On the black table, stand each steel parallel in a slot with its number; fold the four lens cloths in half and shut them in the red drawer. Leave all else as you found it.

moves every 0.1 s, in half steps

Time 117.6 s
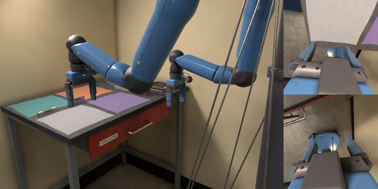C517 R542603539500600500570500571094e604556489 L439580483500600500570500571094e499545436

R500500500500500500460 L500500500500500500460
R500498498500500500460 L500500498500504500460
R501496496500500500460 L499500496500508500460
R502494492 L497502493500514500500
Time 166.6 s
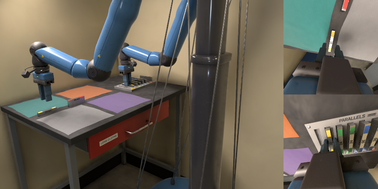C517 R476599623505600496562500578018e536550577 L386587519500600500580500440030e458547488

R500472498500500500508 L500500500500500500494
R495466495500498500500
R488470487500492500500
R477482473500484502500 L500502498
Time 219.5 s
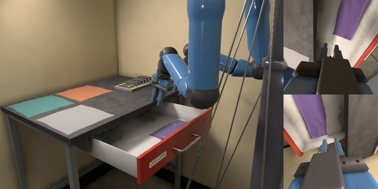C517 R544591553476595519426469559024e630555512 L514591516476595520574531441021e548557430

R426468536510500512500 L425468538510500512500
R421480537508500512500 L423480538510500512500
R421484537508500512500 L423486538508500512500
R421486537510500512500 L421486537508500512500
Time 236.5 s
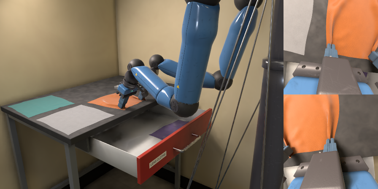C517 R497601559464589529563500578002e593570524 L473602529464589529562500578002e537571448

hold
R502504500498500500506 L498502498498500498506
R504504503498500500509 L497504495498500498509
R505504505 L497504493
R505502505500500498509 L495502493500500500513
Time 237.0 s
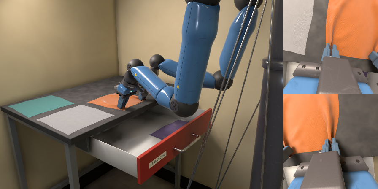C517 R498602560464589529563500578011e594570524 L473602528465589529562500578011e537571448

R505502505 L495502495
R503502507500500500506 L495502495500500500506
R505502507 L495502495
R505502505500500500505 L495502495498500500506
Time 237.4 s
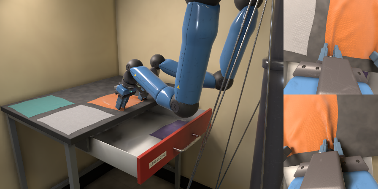C517 R499602561464589529563500578023e594570524 L472602527465589529562499578022e537571447

R503502505 L495502495
R503502507500500500506 L495502495500500500506
R505502507 L495502495
R503502507500500498506 L495502495500500500505
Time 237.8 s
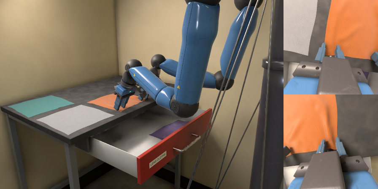C517 R500602562464589529563500578033e595570524 L471602526465589529562500578033e537571447

R503502507 L495502495
R503502505500500500505 L495502495500500500506
R503502505 L495502495
R503502505500500500506 L495502495500500502506
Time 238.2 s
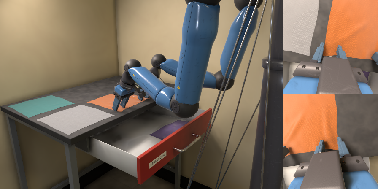C517 R500602563464589529563500578044e595570524 L470602525465589529563499578044e537571447

R505502507 L495502493
R503502507
R503502505 L496502497
L498502498498500500500
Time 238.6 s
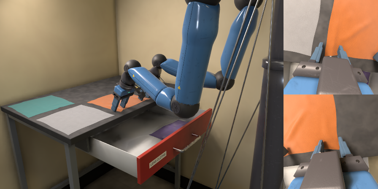C517 R501602563464589528563500578050e596570524 L470602524464589529563500578050e538571446

hold
R500502502
R500500502 L498500500
R497488504 L498488502
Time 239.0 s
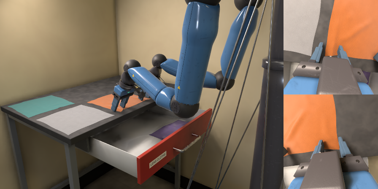C517 R501601563465589528563500578050e596570524 L469602524465589528563500578050e537571446

R495474505498500498500 L495474503498500498500
R493468507499498496500 L493468507498504498500
R488472508499492496500 L490472510496508499500
R487482506499482494500 L490482510492516498500
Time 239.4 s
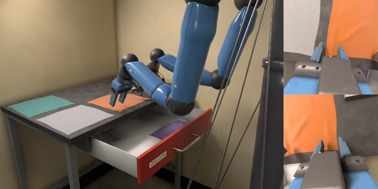C517 R499595565466590526559499581050e591569526 L468595525467590528566501575050e534570450

R489492506502474492500 L492492511490526498500
R488496508502468490500 L489496512490532498500
R486498507500466488500 L489498512490536500500
R484500509500466488500 L489500512488536500500
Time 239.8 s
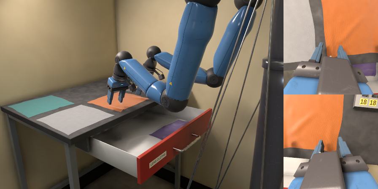C517 R496595567468593519537494593050e586567529 L465595528475593528583506556050e530569454

R484500509502464488500 L487500514488534498500
R484500509502464488500 L487500514490534498500
R486500509500466488500 L487500512488534500500
R486500507500466490500 L487498512488534500500
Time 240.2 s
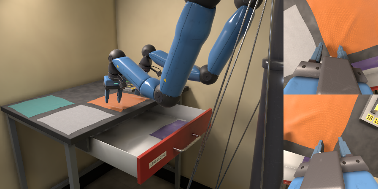C517 R493595569473595511509491599050e580565533 L462595531483595524595509531050e524566460

R486498509502466490500 L489498512490536498500
R486500509502466488500 L487500512490536498500
R486500509500464488500 L487500512488534500500
R486500509500466488500 L487500512488534500500
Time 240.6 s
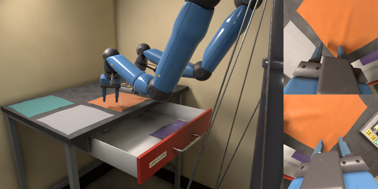C517 R489595571479598505481491598050e573561537 L460595534490598520600509503050e518562465

R486498509502466488500 L487500512488534500500
R486498511502466490500 L487498512490534498500
R486498511500466490500 L487498512490534498500
R488500510500464488500 L486500509488536500500
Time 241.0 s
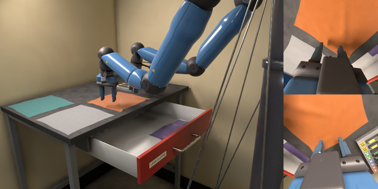C517 R486595573487599501455493589050e566556540 L457595536496599513597507475050e512557471

R488500510502464488500 L487500512488536500500
R486498511502466490500 L487498512490534500500
R486498511500466490500 L486498509490534500500
R488498510502468490500 L486498509490532498500
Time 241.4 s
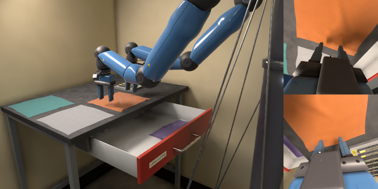C517 R483595576495600500432497573050e559550543 L454595539499600505586503450050e508552477

R488498508502472490500 L488498510490528498500
R491498506502480492500 L493498507492520500500
R495498505501486496500 L495498503496514501500
L498500502
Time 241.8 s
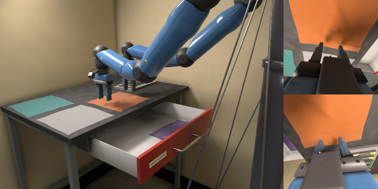C517 R481595577500600500422500563050e554545545 L452595540500600500578500438050e505548481

L500498500500502500500
R500500500500500500500 L500498500
R500500500
R500500500500500500496 L500502500500498500496
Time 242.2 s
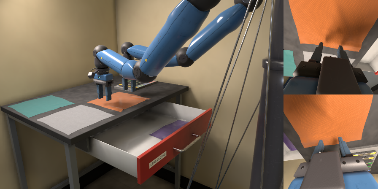C517 R481595577500600500422500563050e554545545 L452595540500600500578500437050e505547481

R504510503 L504510501
R507520504 L510520502
R509524504500498500500 L511524504
R507524504 L511522504500498500500
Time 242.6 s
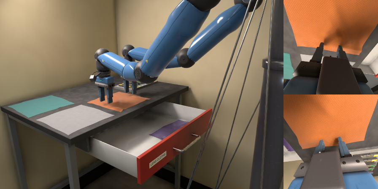C517 R483599578500600500421500562046e555546545 L454599541500600500578500438046e506548481

R504518503 L507518504
R502510500 L504512501
R500508500 L502508500
R500508500 L500508500
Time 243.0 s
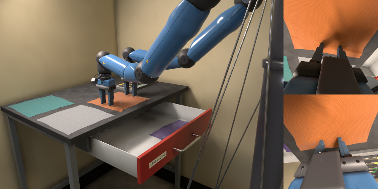C517 R483602578500600500421500562046e556546545 L454602541500600500579500439046e506549481

R500508500 L500510500
R500508500 L500508498
L500504498
hold
hold
